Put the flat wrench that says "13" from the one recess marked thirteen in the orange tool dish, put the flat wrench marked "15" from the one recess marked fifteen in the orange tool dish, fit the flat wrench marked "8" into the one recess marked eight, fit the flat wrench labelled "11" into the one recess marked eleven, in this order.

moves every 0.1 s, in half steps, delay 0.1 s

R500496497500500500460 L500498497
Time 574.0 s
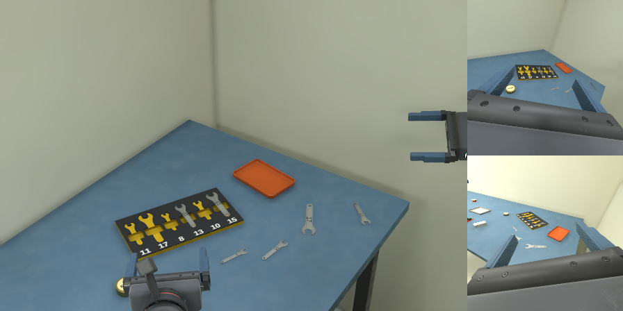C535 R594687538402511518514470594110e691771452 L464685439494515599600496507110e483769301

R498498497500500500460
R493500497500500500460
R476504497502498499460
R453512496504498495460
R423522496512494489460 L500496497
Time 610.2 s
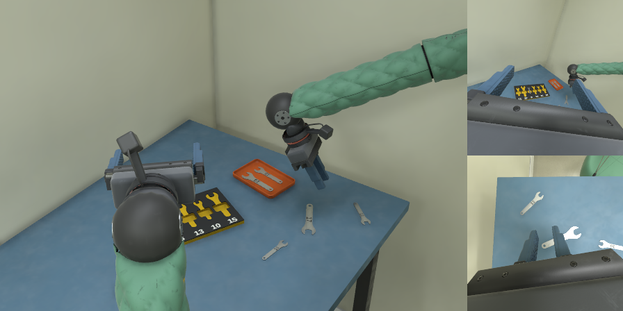C535 R550727544546587480460501408027e638625530 L464630439494515599600496507110e484714301

R560526501500566500500
R558524503498566501500e551508493
R554524503498564501500e549502492
R551526503500562500500e546502492
R543528501500554500500
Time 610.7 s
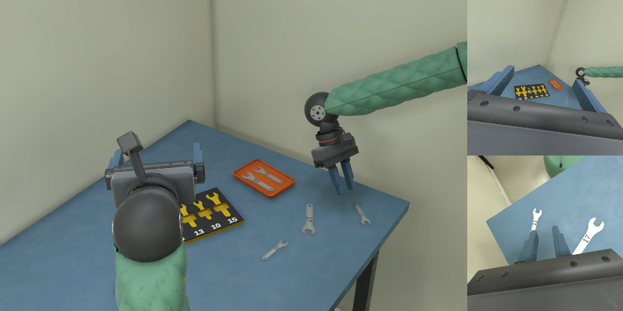C535 R564734545527586458416500446027e655626528 L464630440494515599600496507110e484714301

R536528502500544500500
R524526500501532502500
R517526500501522502500
R509522499501512502500
R503514498
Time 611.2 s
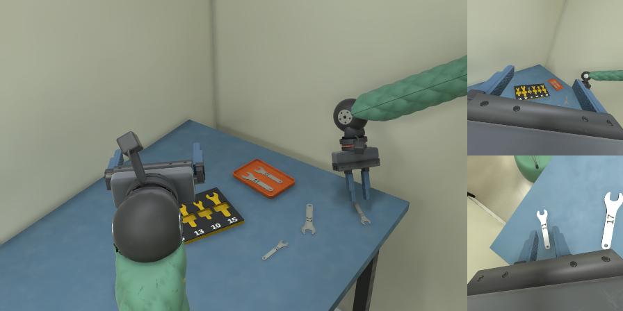C535 R572742546510587451402500479027e664627526 L464630440494515599600496507110e484714301

R500506497
R500500497
hold
hold
R500496497
hold
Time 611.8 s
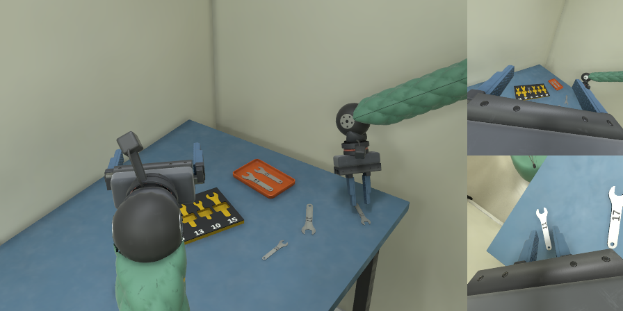C535 R573745546509587451402500481027e664627526 L464630439494515599600496507110e484714301

hold
R500502497
R502506499499500498500
R502510499
R500512497
R502512496
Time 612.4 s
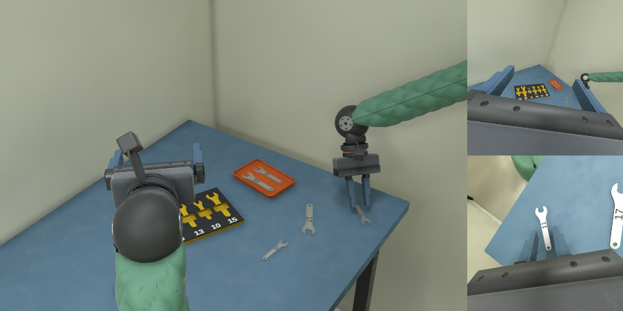C535 R573747547510586450402500481027e663628526 L464630439494515599600496507110e484714301

R503510498
R503506498
R500502497
hold
R500498497500500500473
hold
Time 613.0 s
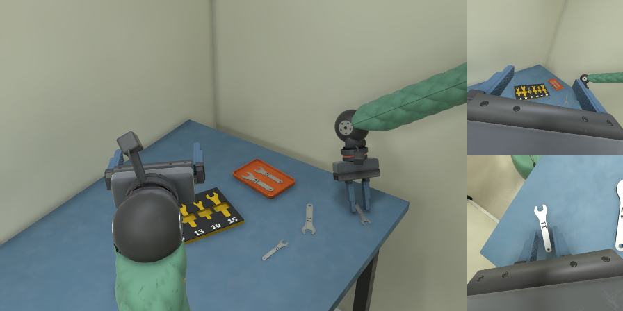C535 R573750546510586450402500481027e662630526 L464630439494515599600496507110e484714301

hold
hold
hold
R502498499
hold
hold
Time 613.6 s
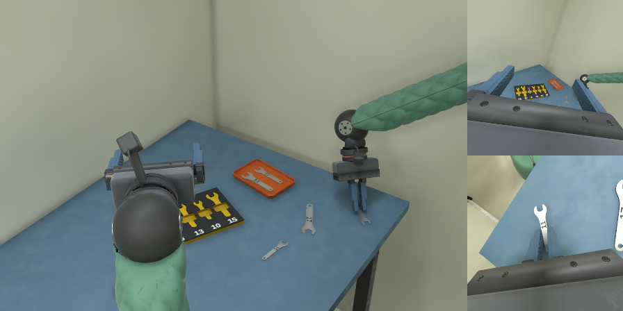C535 R573750546510586450402500481010e662630526 L464630439494515599600496507110e484714301

hold
R500494497
R499486496502498499500
R491470494503492500500
R477456492501482502500
R456454487500466500500e442500512
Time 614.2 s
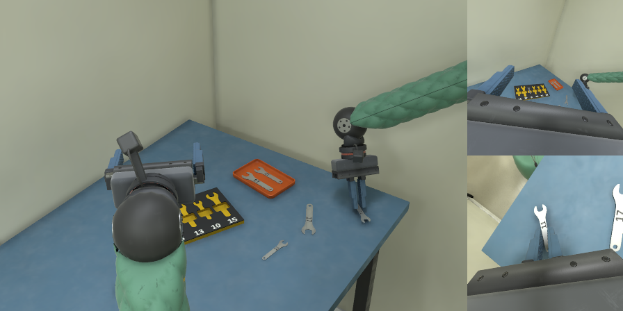C535 R572746546511587452403500478011e662629526 L464630440494515599600496507110e484714301

R437462484499452498500
R421472482499442498500
R420480481500438500500
R418484482500438500500 L500496497
R417484483502436499500e380512504
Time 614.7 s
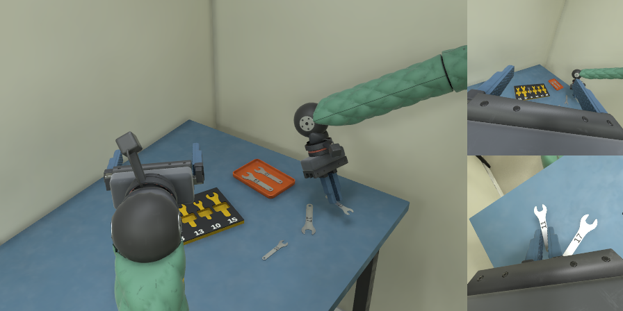C535 R554739543532586461423500437010e646630529 L463630440494515599600496507110e484714301

R417488483502436499500
R415488484501438502500
R417492483500438500500
R418492485502438499500
R412492484500436500500e388506484
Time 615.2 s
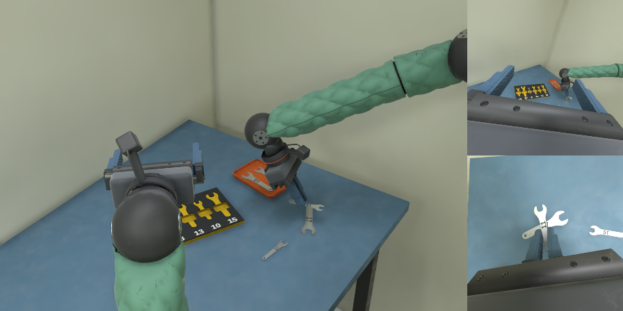C535 R533738539548586484469500405010e621632529 L464630439494515599600496507110e483714301

R415494487500438500500e396502481
R411494485501436502500e396502478
R414496486503438500500e407504476
R410494483501438502500e405504474
R411496485500438500500e409506472
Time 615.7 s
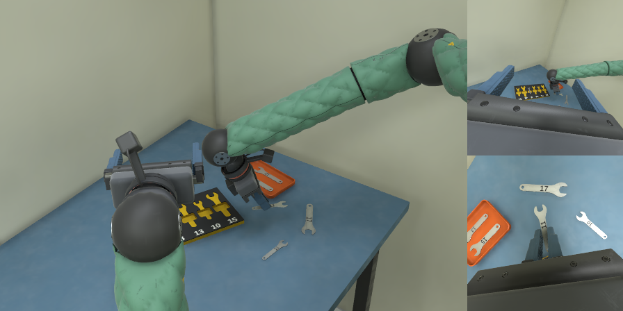C535 R509737536549586512524500403010e598631525 L464630439494515599600496507110e484714301

R409496486500438500500e415504470
R406498486501436502500e416504469
R408498482501438502500
R408498482501438502500 L502498496
R407498483501436502500
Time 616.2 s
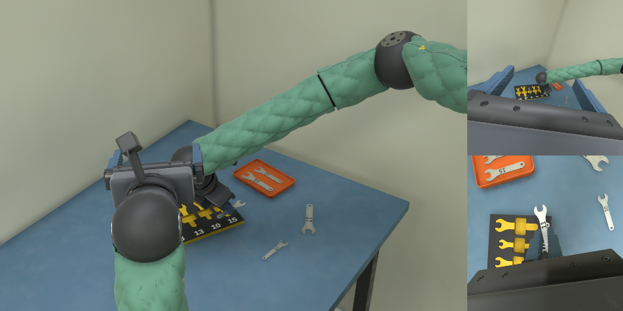C535 R486737533535586536572500431010e580629519 L463630439494515599600496507110e484714301

R404500482501436502500e432504467
R403500481500436500500e434504466
R404502480500436500500e438506465
R404502480501436502500
R406502479501438502500
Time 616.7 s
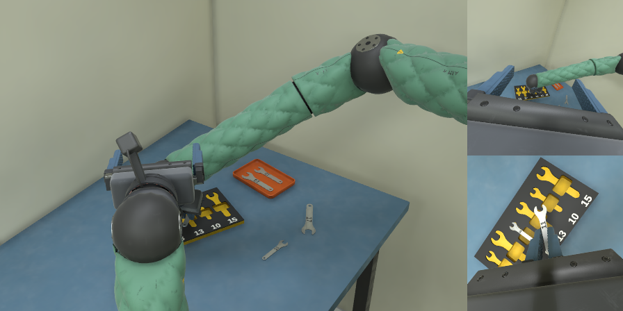C535 R461738529511586550598499480010e567628513 L463630439494515599600496507110e484714302

R411506478501440502500
R414506480500444503500
R423508481498450501500
R436508482498456501500e459520470
R450510484500466503500e466522473
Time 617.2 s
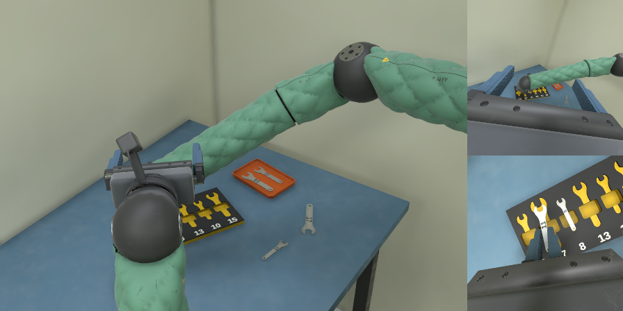C535 R438741524486586549596499529010e558630508 L464630439494515599600496507110e484714301

R462510488500474503500e469522473
R479512491500484500500e474526474
R489512495500490500500e477526477
R497510495
R499504498
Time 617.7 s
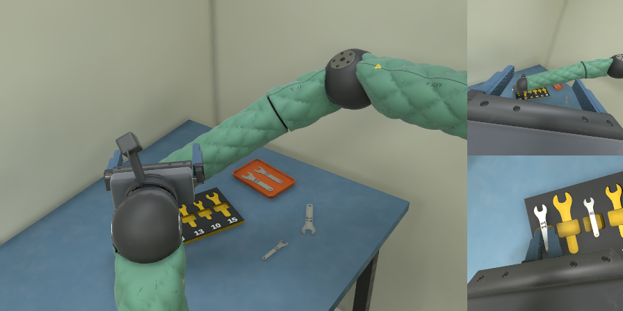C535 R431745522477586545589500546010e554632504 L464630439494515599600496507110e484714301

hold
hold
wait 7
R504498499
hold
hold
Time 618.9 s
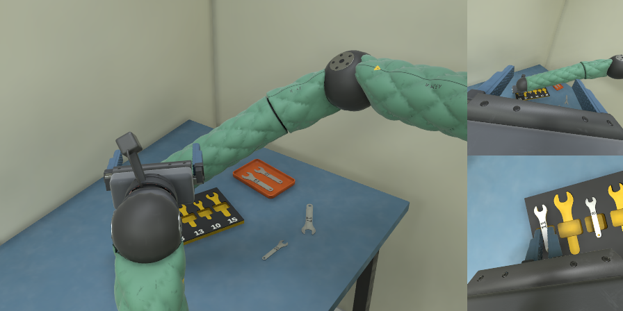C535 R431745522477586545589500546010e554633504 L464630439494515599600496507110e484714301

hold
hold
R500498497
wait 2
R503498498
R503500498
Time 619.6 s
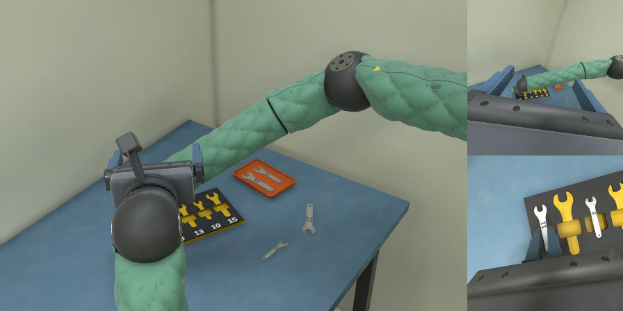C535 R431746522477586545589500546010e554633504 L464630439494515599600496507110e484714301

R502502499
R502500499
R502500496
R502502496
hold
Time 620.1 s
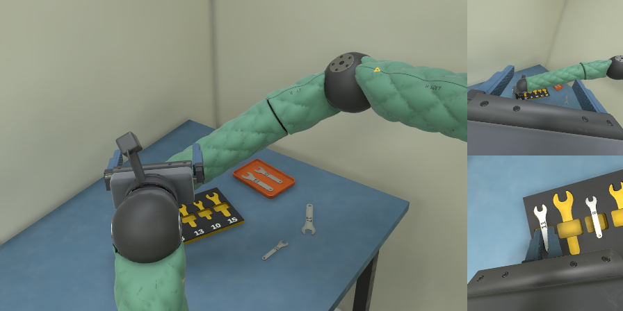C535 R431746522477586545589500546010e554633504 L464630439494515599600496507110e484714301

R503504498
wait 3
R500502497500498500500
R500500497
hold
hold
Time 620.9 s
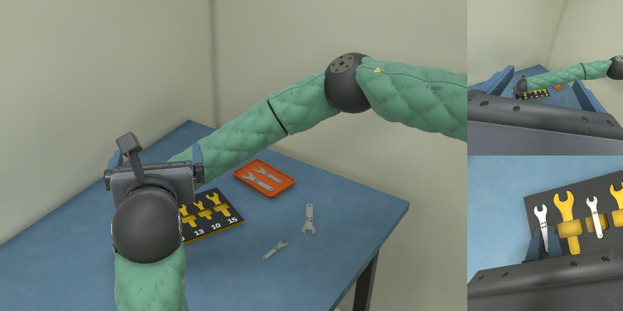C535 R431747522476586545589500546010e553634503 L463630439494515599600496507110e484714301

hold
R503496498
R503498498
R503500498
hold
hold
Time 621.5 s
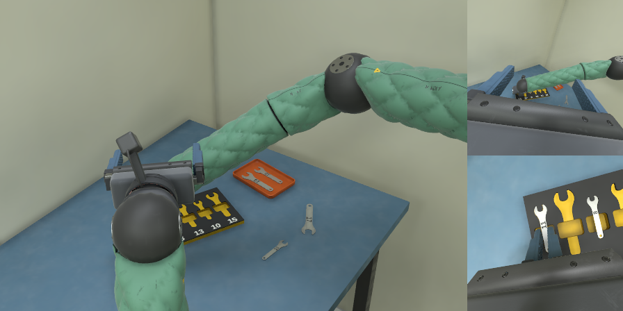C535 R431747522476586545589500546010e554634504 L464630439494515599600496507110e484714301

hold
R500500497500500500510
R500500497500500500505
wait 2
R502498499
R503492498
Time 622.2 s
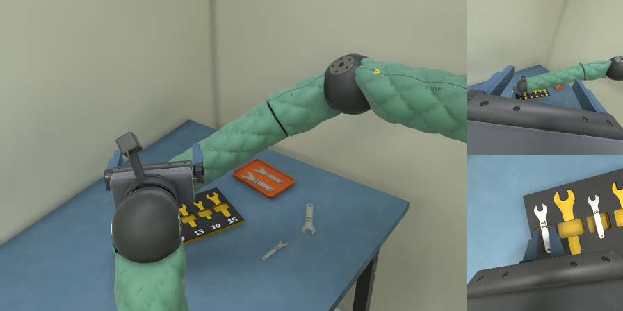C535 R431748522476586545589500546015e553634503 L463630439494515599600496507110e484714302

R503488498
R503486498
R503478498
R503464498
R511446492504500502524
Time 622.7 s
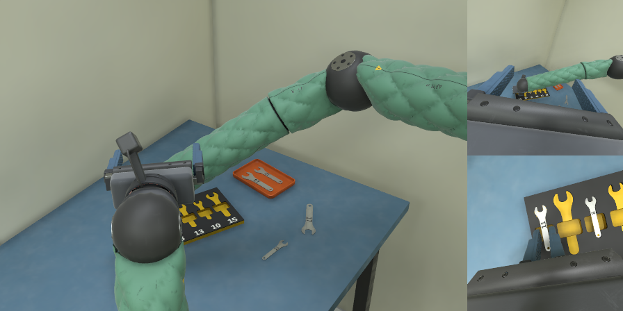C535 R431745522476586545589500546015e554633504 L464630439494515599600496507110e484714301

R526430484508500504500e512464516
R538424478511500505500
R546422472511498505500
R546434472511498505500
R541442475508500504500
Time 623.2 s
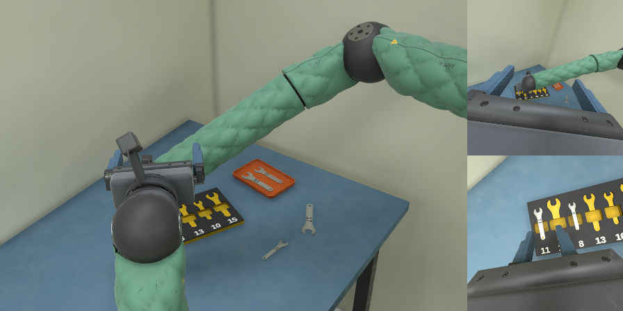C535 R439728517472581551588500547039e562621511 L464630439494515599600496507110e484714301

R529456479507500503500
R521468485
R512480489
R508486494
hold
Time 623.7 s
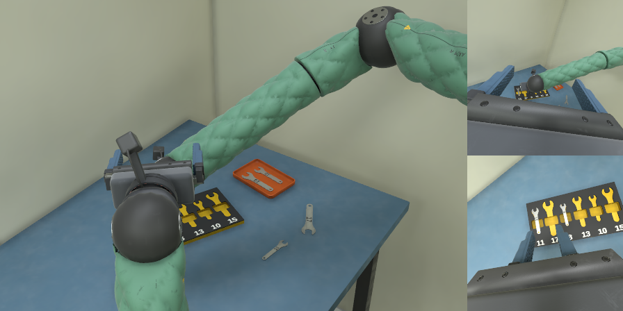C535 R445719514471579554588500548039e568615516 L464630440494515599600496507110e484714302

hold
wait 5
R499496496
hold
hold
hold
